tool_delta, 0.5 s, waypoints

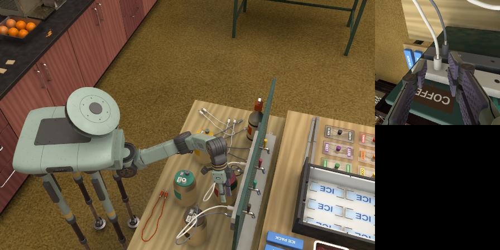R 105 1389 826, 14 91 -38, 31 32 89, 33. Base. Camera 1822, -3 75 67, 100 4 0

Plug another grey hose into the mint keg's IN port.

R507504484500492505500 B500500500
